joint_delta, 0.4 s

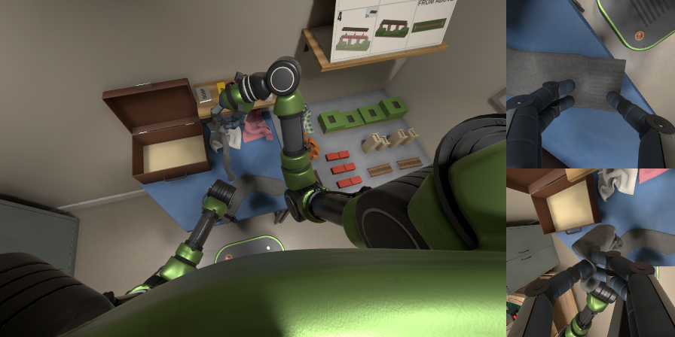R joints -8 15 130 58 -101 141, 484 -24 425, 15 37 -92, -13 -91 -39, 0, tips 0 -6 142, 12 7 144, -12 6 144. L joints -37 -11 96 -9 -114 -9, 320 66 26, 19 -8 -98, -67 72 -19, 40, tips 0 29 145, 12 -28 146, -12 -28 146. Torso joints 756. Base. Camera 91 -14 939, 40 -10 -91, -24 -97 0

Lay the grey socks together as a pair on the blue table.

Rt500519489i500484492m500485492 L501503492500505500501t500500500i500500500m500500500
